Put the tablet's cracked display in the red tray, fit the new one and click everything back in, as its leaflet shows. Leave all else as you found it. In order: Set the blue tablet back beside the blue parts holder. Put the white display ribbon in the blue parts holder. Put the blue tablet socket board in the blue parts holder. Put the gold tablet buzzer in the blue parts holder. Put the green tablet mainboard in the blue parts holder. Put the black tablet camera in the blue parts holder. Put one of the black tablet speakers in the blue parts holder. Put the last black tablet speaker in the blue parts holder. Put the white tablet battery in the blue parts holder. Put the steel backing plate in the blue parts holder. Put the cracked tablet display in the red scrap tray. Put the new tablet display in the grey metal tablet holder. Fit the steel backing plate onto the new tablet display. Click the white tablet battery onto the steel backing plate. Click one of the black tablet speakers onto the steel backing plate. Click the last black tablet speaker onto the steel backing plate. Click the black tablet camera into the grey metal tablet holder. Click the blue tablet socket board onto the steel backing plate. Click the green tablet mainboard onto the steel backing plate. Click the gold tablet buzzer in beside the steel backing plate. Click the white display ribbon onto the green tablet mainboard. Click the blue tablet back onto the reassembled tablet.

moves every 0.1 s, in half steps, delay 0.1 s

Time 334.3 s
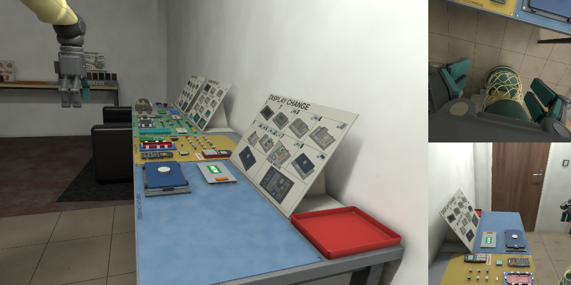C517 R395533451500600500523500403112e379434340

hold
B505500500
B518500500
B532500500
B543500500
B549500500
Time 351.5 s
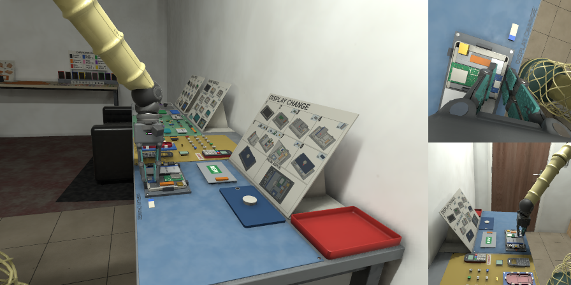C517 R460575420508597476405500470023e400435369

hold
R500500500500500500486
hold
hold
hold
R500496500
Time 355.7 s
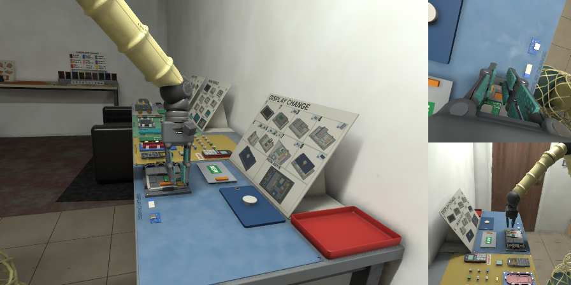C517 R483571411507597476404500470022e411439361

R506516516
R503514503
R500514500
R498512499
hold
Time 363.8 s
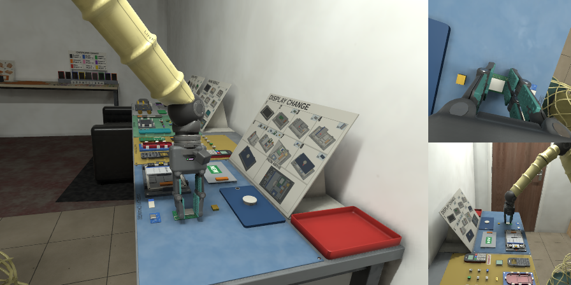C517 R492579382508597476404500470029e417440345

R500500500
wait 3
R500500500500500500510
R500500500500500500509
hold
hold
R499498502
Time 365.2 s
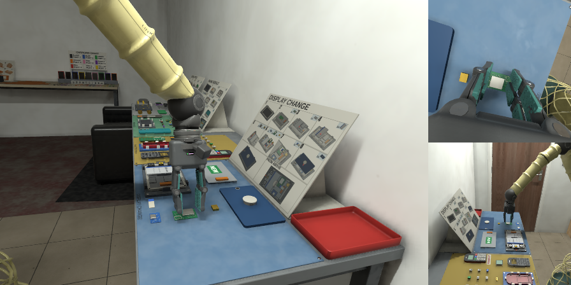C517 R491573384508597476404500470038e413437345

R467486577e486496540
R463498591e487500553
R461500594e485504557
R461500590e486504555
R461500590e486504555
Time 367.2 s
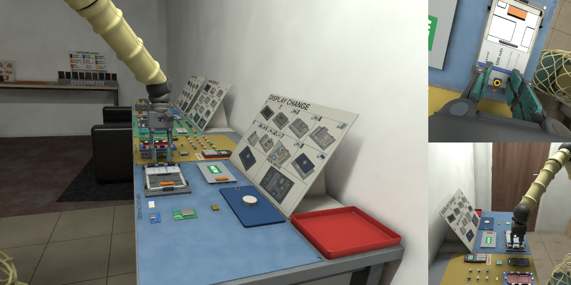C517 R462573452508597476405500470038e410446381

hold
hold
R498500499501500498481
R498504499
R498508499
R500510500
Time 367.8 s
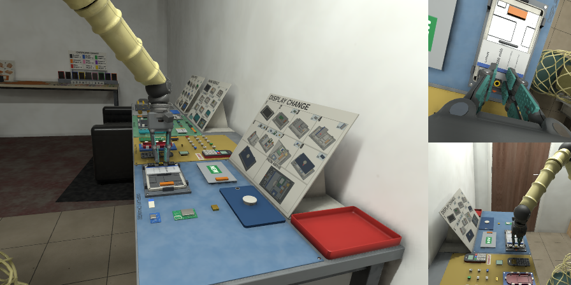C517 R462573451508597476404501470019e410446381

R500510500
R500508500
R500506500
hold
hold
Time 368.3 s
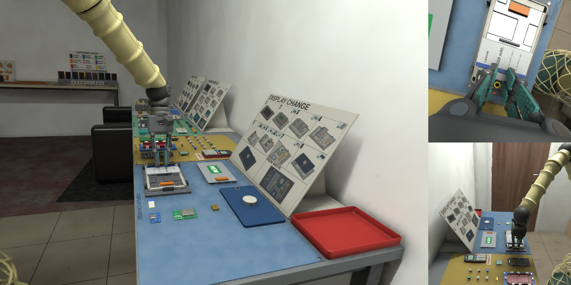C517 R462575451508597476405501470019e410447382

hold
R500500500500500500490
hold
hold
hold
R500494500
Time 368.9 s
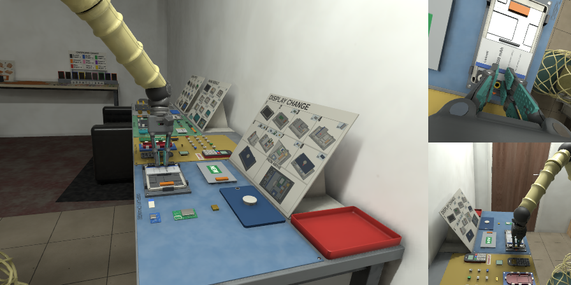C517 R462576451508597476405501470015e410447382

R500488500500500500493
R504482495
R512478488e504494477
R527478470e512494468
R545488450e520496461
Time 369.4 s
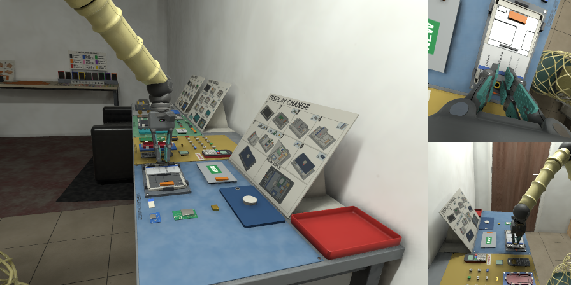C517 R465571448508597476405501470015e411445377

R559496439e526498457
R566500431e530502454
R568498428e529502452
R569498426e529504452
R571500427e529506452
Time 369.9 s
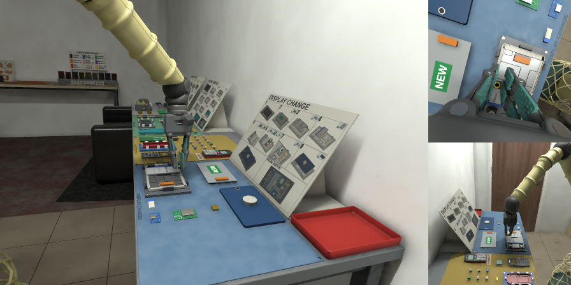C517 R483570429508597477405501470015e419446364

R570500429e528508453
R568500428e527508455
R569498426e528510453
R564508432e527514460
R553522443e529518471
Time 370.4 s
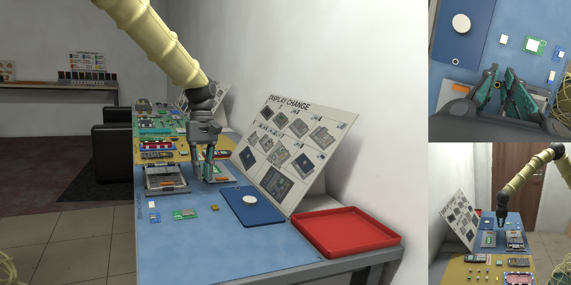C517 R502571410508597477405501470015e428449352

R535532463
R516534485
R503530499
R499520502
R499512502
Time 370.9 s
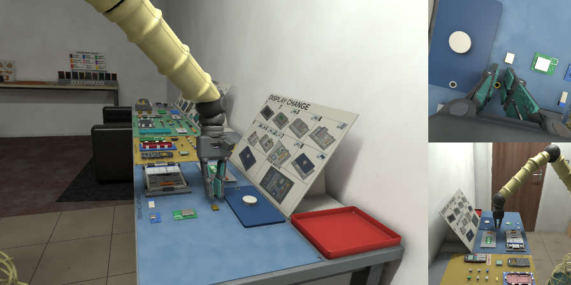C517 R507579405508597476405501470015e432452351

hold
hold
R500500500
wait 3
R499500502500500500512
hold
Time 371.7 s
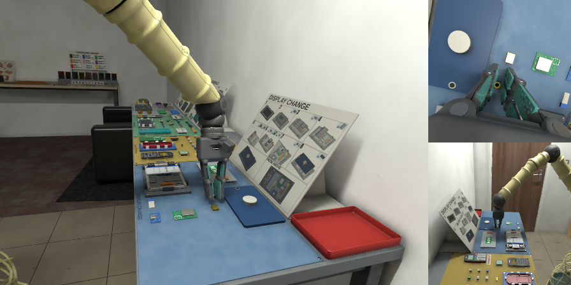C517 R507579405508597476405501470017e432452352

hold
hold
R500496500
R500488500
R497476503
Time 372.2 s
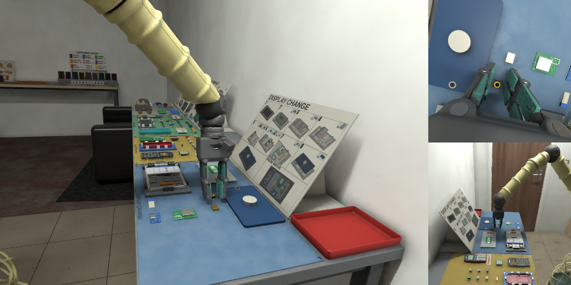C517 R507577405508597476405501470027e431452351

R491460509
R479456526e479482502
R461472551e479486521
R450488572e476490542
R443496582e477494551
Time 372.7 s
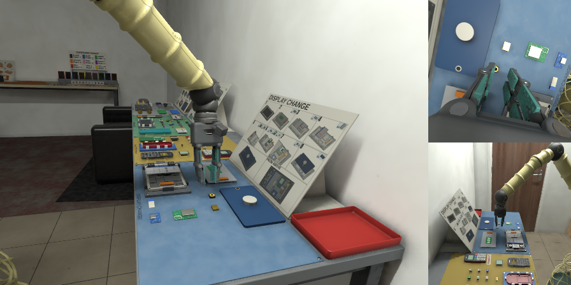C517 R499570415509597476405501470027e426448356

R439500580e478496554
R440502578e476498553
R441500581e476500553
R441500581e477500551
R442500579e477502551
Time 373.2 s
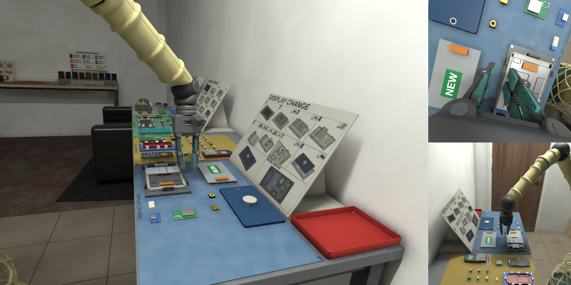C517 R483570437508597476405501470027e419447371

R443500577e478504549
R449502569e480506544
R461508552e488508536
R473514534
R487516518
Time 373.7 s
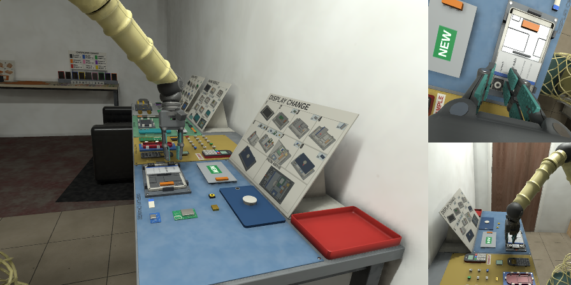C517 R471572453508597476405501470027e414449382

R495516506
R500514500
R500510500
R500506500
hold
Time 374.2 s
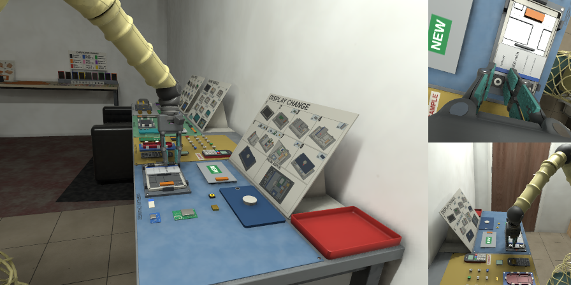C517 R470575454508597476405501470027e414450384

hold
R500498500500500500488
hold
hold
hold
